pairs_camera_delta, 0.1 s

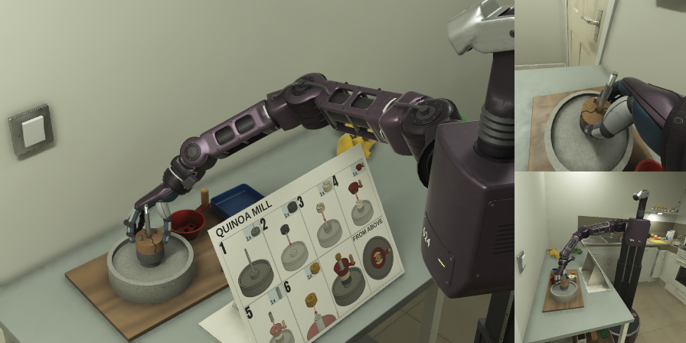R -220 136 1675, -3 99 15, -100 -4 5, 52, tips 13 9 104, 17 73 105, 3 74 105, -10 70 102, -22 69 93. Base. Camera 1175, 1 -82 -57

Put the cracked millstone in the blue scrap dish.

position x=-1 y=+0 z=+0 grip=-16 thumb thumb_x=+1 thumb_y=+21 thumb_z=-3 index index_x=+0 index_y=-14 index_z=-1 middle middle_x=+0 middle_y=-9 middle_z=-1 ring ring_x=+0 ring_y=-2 ring_z=+0 little little_x=-1 little_y=+0 little_z=-2 | base forward=+0 left=+0 turn_left=+0.0
